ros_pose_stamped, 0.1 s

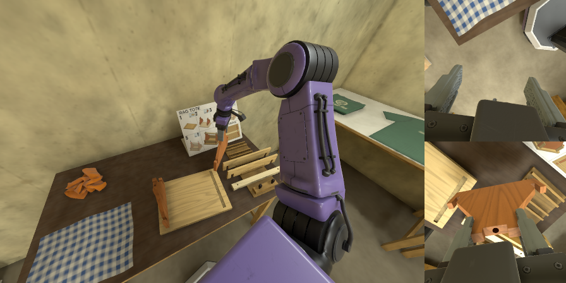R 514 -429 248, 0 0 -100, 52 -85 0, 60. L 330 400 300, 0 0 -100, -77 -64 0, 94. Base. Head -38 44. Camera 115 -51 725, 57 -44 -70, -61 -79 0
right_pose: {position: {x: 0.5136, y: -0.4289, z: 0.2483}, orientation: {x: 0.962, y: 0.272, z: -0.002, w: 0.000}}
right_gripper: {position: 0.0599}
left_pose: {position: {x: 0.3302, y: 0.3997, z: 0.2995}, orientation: {x: -0.906, y: 0.423, z: 0.001, w: 0.002}}
left_gripper: {position: 0.0940}
base: {forward: 0.0000, left: 0.0000, turn_left: 0.000}
head: {pan: -0.661, tilt: 0.768}

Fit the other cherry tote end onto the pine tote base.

right_pose: {position: {x: 0.4850, y: -0.3830, z: 0.2423}, orientation: {x: 0.925, y: 0.379, z: -0.002, w: -0.001}}
right_gripper: {position: 0.0498}
left_pose: {position: {x: 0.3299, y: 0.4000, z: 0.2995}, orientation: {x: -0.906, y: 0.423, z: 0.000, w: 0.002}}
